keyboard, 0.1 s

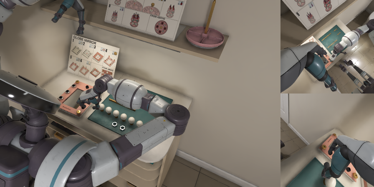R -298 953 824, 0 100 1, -98 -1 21, 25, tips 24 27 133, 25 90 135, 8 54 92. L -325 429 881, -28 74 -62, -55 -65 -53, 119, tips 21 14 152, 30 -130 154, 6 -130 154. Base. Camera 1017, 2 70 71, 100 -3 0

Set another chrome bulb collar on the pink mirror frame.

R> d21 f1 s11
